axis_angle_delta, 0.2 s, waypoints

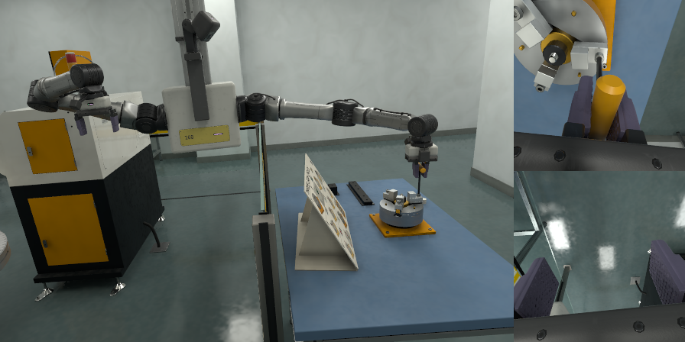R 364 -325 463, 0 0 -100, 0 -100 0, 94. L 439 763 201, 0 0 -100, 28 96 0, 17. Base. Camera 1543 86 628, -95 8 -30, 11 99 -9

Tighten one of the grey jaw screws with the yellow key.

right position: 0.0 0.0 0.0
left position: 0.0 0.0 0.0; rotation: 0.00 0.00 -1.00 17.9; gripper: 0.8
base: 0.0 0.0 0.0
